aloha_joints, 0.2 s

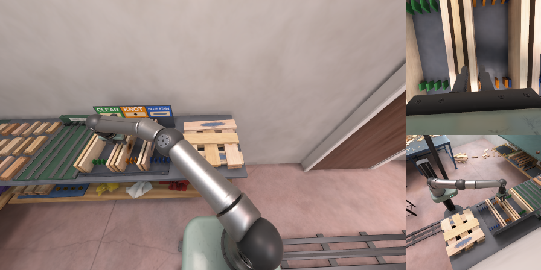R joints -37 73 57 43 111 -74 -105, 517 595 125, 29 5 -96, 1 -100 -5, 21. Torso joints 579. Base. Camera 11 148 738, 67 -2 -74, -3 -100 0
[-0.654, 1.279, 0.987, 0.742, 1.931, -1.294, -1.824, 0.19, 0.579, 0.000, 0.000, 0.000]

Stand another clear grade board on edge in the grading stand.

[-0.647, 1.274, 0.988, 0.755, 1.931, -1.291, -1.820, 0.19, 0.579, 0.000, -0.011, 0.000]
